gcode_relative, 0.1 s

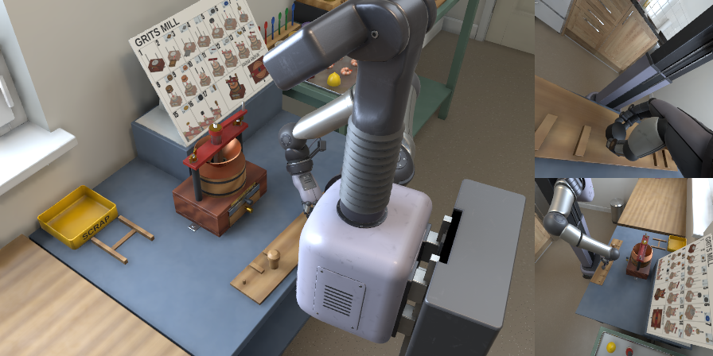R 249 -370 805, 1 -1 -100, -77 64 -1, 22, tips 13 20 104, 20 55 106, 5 55 105, -8 35 48. Base. Camera -55 506 1795, 32 -65 -69, -90 -44 -1

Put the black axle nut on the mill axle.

G91 G1 X1.9 Y0.5 Z8.1 A0.0 B0.0 C-0.8 S7.1
